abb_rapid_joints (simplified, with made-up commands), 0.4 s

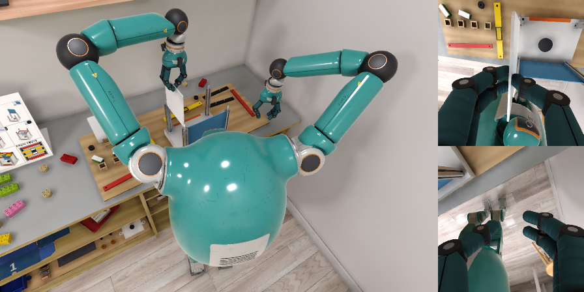R joints -21 141 36 129 128 -62 145, 299 -242 254, 0 1 -100, -6 -100 -1, 31, tips 0 -25 145, 12 23 147, -12 23 147. L joints 136 59 -98 103 -50 93 -3, 366 132 392, -5 11 -99, 38 -92 -12, 0, tips 0 7 145, 12 -7 146, -12 -7 146. Torso joints 487. Base. Camera -383 159 1001, 58 -18 -79, -20 -98 8
T_ROB_R: MoveAbsJ [-20.7,140.6,36.3,128.7,127.6,-61.6,144.5], v10, fine, tool0;
T_ROB_R: g_MoveTo 30.8;
T_ROB_R: Set_thumb [0.0,-24.5,145.2];
T_ROB_R: Set_index [11.5,23.4,146.6];
T_ROB_R: Set_middle [-11.5,23.4,146.6];
T_ROB_L: MoveAbsJ [136.1,59.5,-98.1,102.6,-49.9,93.3,-3.0], v10, fine, tool0;
T_ROB_L: g_MoveTo 0.0;
T_ROB_L: Set_thumb [0.0,7.1,144.8];
T_ROB_L: Set_index [11.5,-7.2,145.8];
T_ROB_L: Set_middle [-11.5,-7.1,146.2];
Set_torso [487.5];
Set_base [0.0,0.0,0.0];

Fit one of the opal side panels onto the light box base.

T_ROB_R: g_MoveTo 30.5;
T_ROB_R: Set_thumb [0.0,-23.8,145.2];
T_ROB_R: Set_index [11.5,22.8,146.3];
T_ROB_R: Set_middle [-11.5,22.9,145.9];
T_ROB_L: MoveAbsJ [135.4,59.5,-98.2,103.4,-50.5,92.4,-2.6], v20, fine, tool0;
T_ROB_L: Set_thumb [0.0,-11.9,134.8];
T_ROB_L: Set_index [11.5,7.7,138.8];
T_ROB_L: Set_middle [-11.5,8.8,138.8];
Set_base [-0.1,0.1,0.0];
